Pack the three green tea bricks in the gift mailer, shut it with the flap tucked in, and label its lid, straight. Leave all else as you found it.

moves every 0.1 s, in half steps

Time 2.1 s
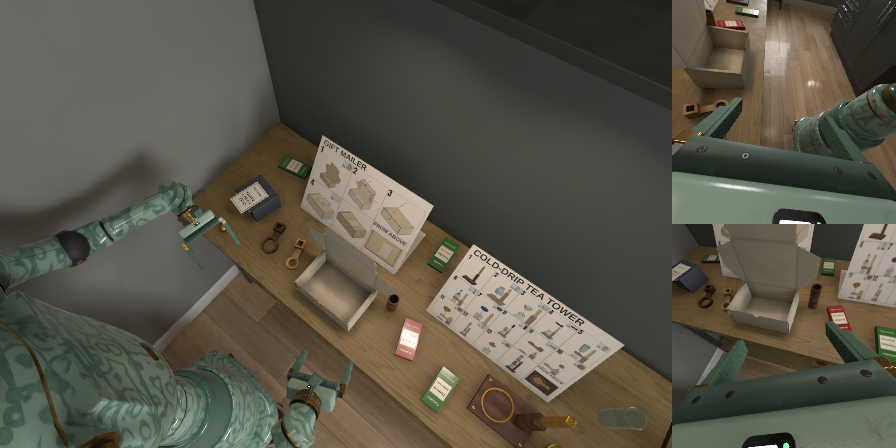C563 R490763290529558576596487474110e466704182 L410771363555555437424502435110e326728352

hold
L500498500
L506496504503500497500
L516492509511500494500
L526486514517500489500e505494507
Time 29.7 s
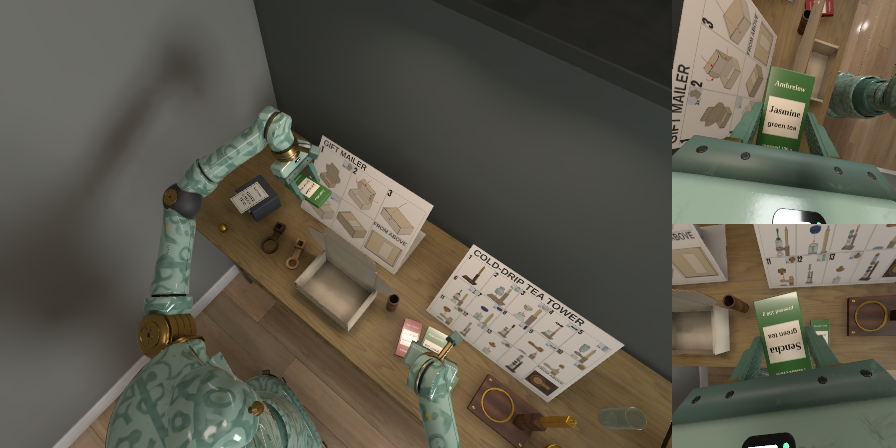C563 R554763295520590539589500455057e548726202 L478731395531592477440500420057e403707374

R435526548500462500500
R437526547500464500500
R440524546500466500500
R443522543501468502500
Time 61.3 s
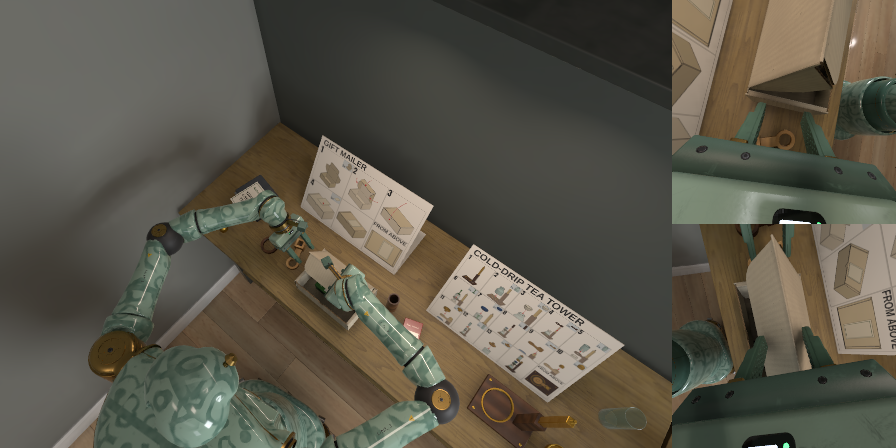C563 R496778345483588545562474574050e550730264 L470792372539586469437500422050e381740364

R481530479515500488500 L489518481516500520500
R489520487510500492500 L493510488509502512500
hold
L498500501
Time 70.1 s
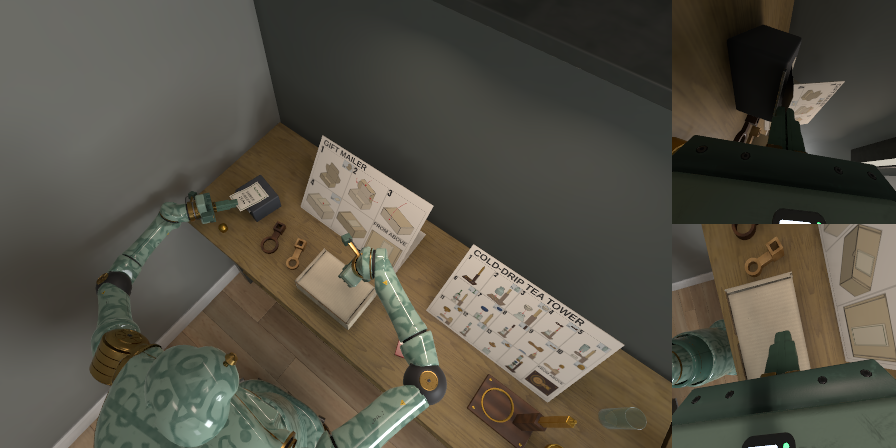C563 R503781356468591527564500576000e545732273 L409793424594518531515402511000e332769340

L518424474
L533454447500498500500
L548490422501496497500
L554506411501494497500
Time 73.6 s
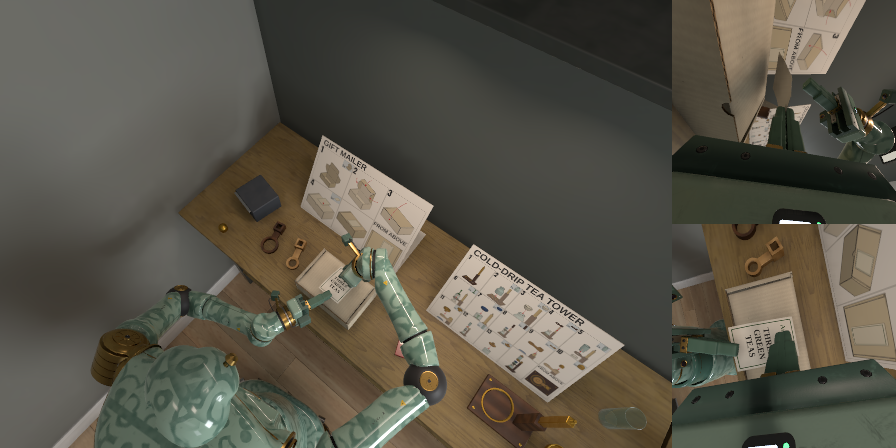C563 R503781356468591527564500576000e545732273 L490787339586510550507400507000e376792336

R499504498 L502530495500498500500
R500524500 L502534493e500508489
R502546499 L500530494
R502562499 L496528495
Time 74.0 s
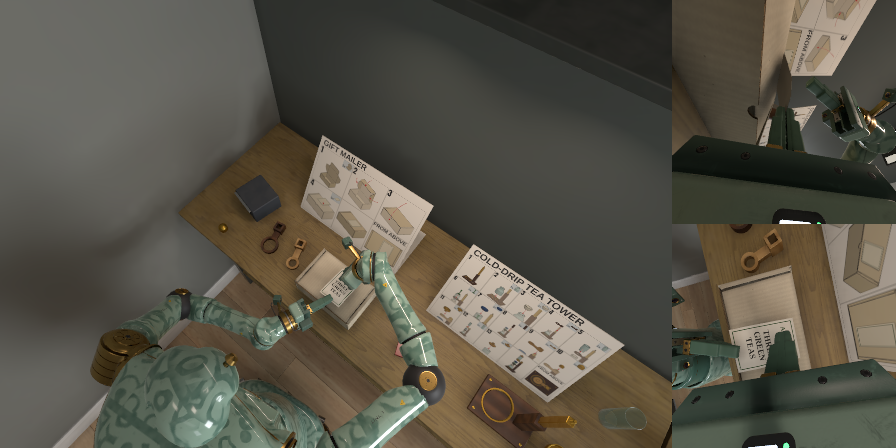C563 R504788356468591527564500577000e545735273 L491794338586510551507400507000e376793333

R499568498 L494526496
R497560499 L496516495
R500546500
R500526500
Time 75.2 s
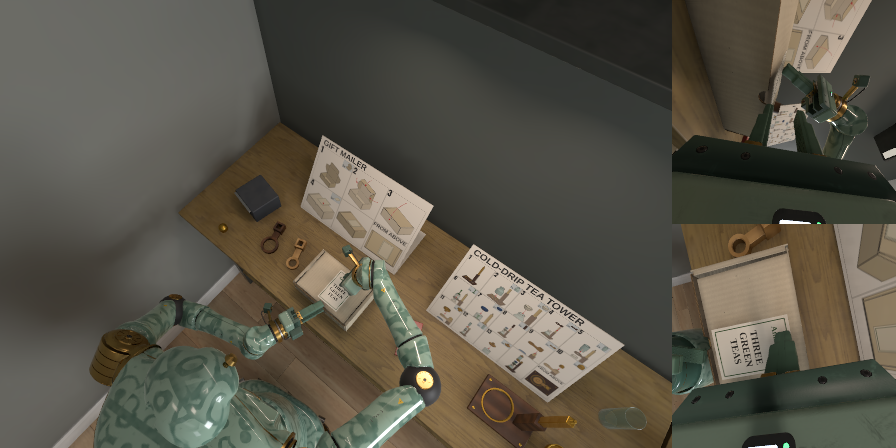C563 R503799356467591527564500577000e544742273 L482793331585510551507401508045e370796330

R491486488502500499508 L448472460
R480470475501500497526 L463470471
R464474456503500497500 L481480484
R450494442503500497521
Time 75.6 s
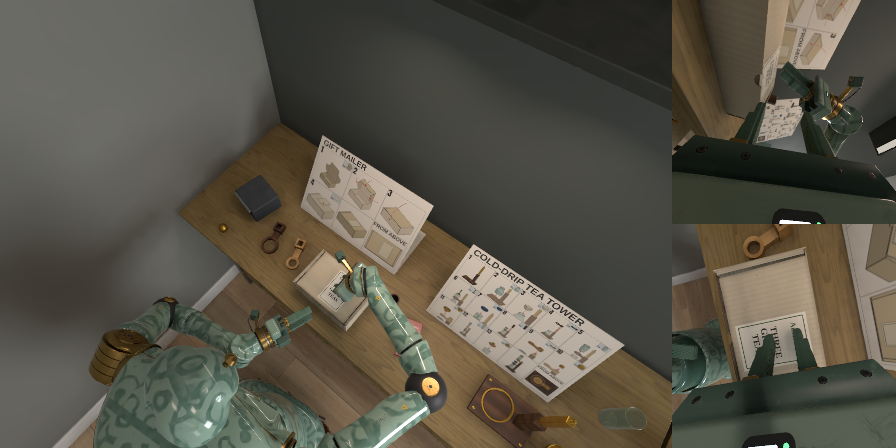C563 R496796347469591529564497576029e547740267 L476789326585510551507401508050e365796328

R462520455
R481532479
R493524492500500500500
L499498498
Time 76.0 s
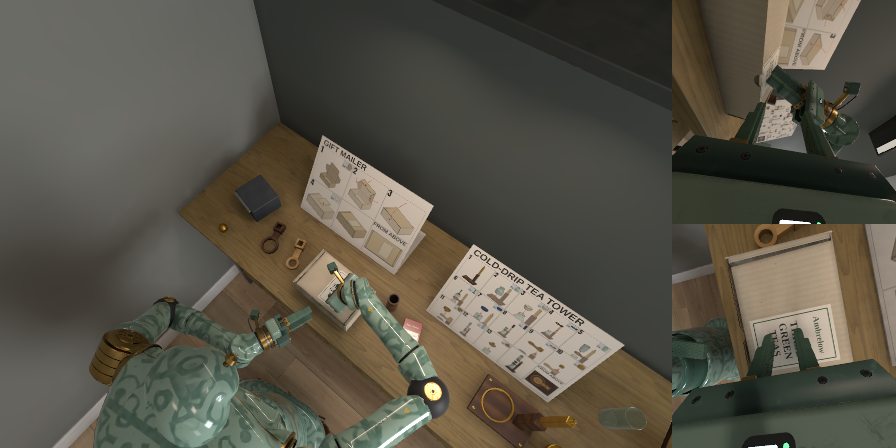C563 R494800344470590530565496576028e548742266 L476789326585510551507401508050e365796328

R499504498
hold
L500500500
hold
R500500500 L496496501500500500515
R500480500 L485476512
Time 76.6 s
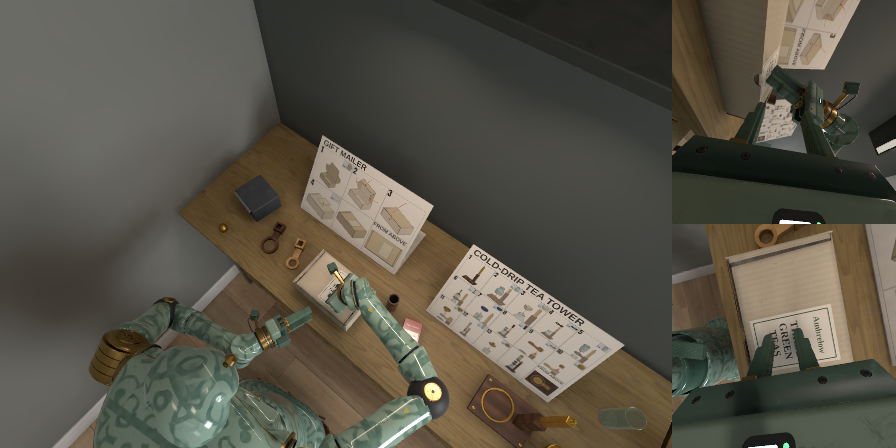C563 R494800344470590530565497576029e548742266 L476788326585510551507401508055e365796328

R503458497500500500514 L472452523500500500525
R514438486 L466442528
R528432472500500500529 L468446527
R542438463 L480466516e487480522
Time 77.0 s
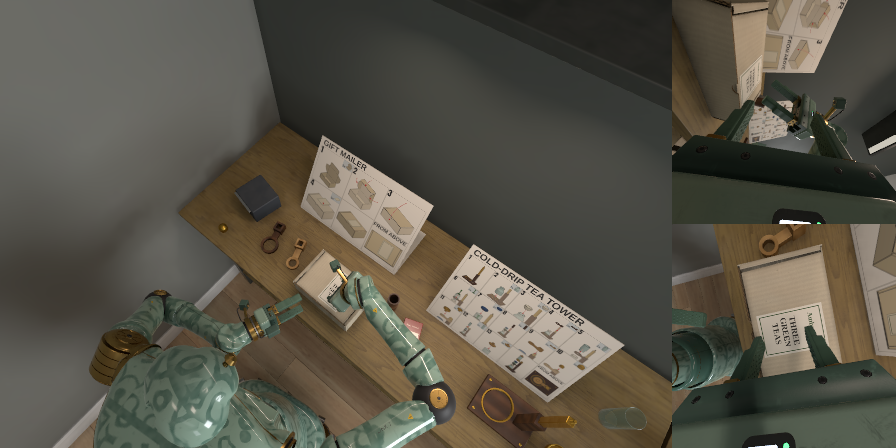C563 R497788341470590530565496576066e550736262 L469777331585510551507401508080e359792333

R548446458500498500514 Le498492511
R543456460
R535466468
R519480482
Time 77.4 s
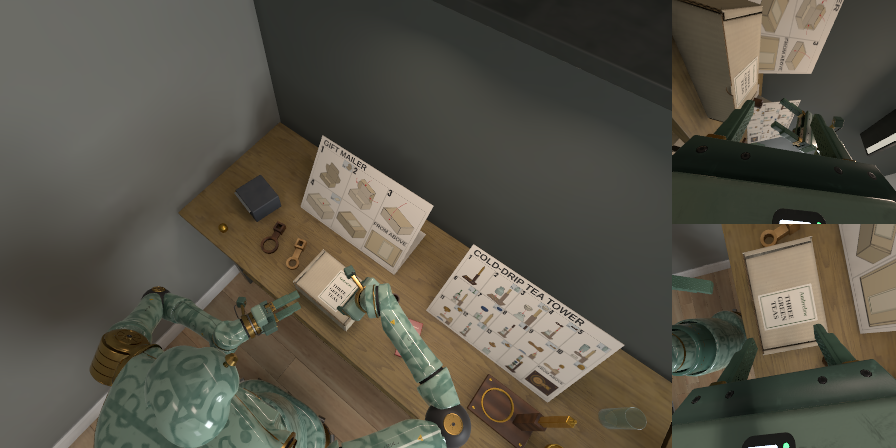C563 R506779333469590530564496576080e555731252 L468776332585510551507401508080e359791334

hold
R500500500
hold
hold
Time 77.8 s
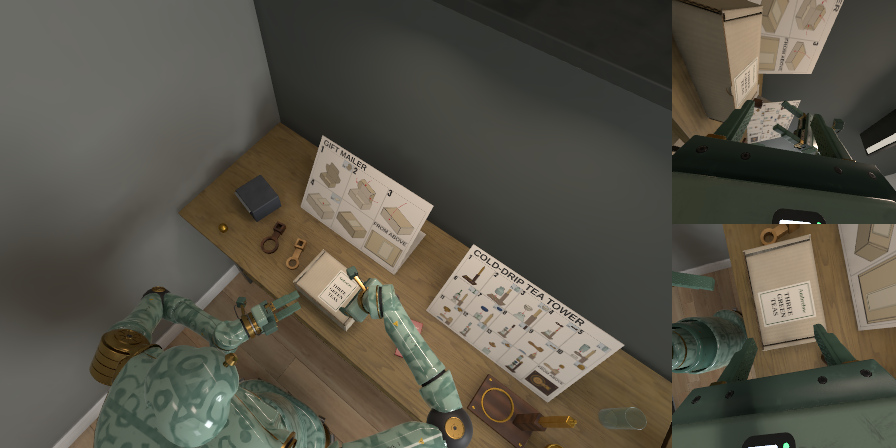C563 R507778333469590530564497577080e555731251 L468776332585510551507401508080e359791334

hold
hold
hold
hold
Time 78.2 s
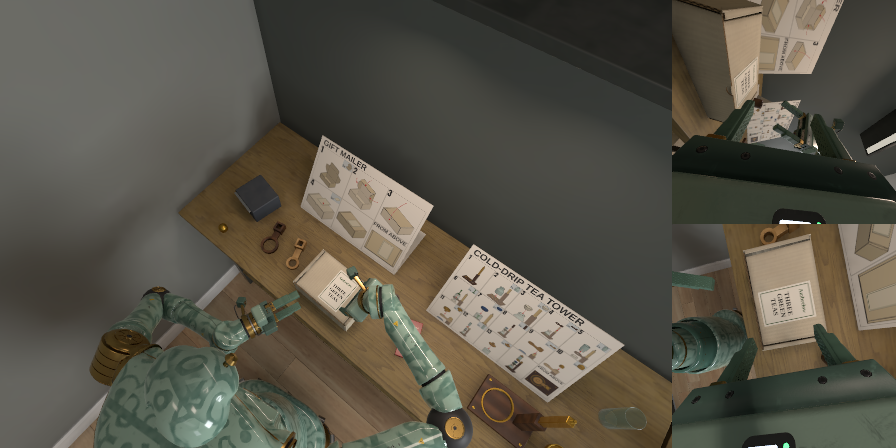C563 R507778333469590530564497577080e555731251 L468776332585510551507401508080e359791334

hold
hold
hold
hold
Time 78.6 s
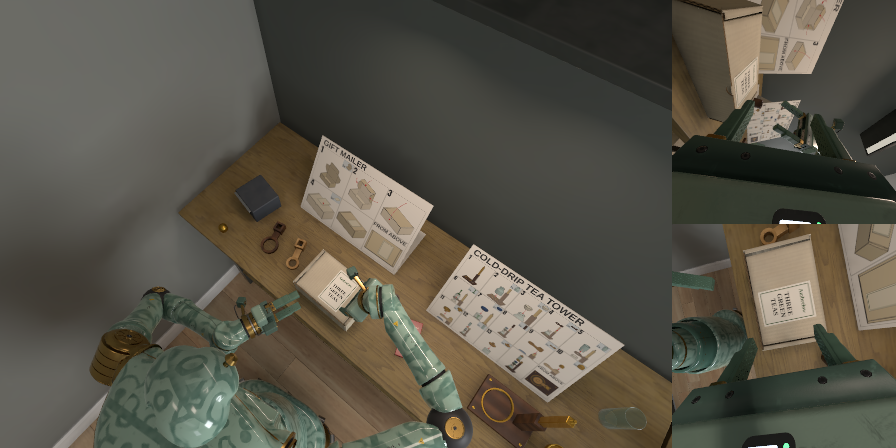C563 R507778333469590530564497577080e555731251 L468776332585510551507401508080e359791334

done
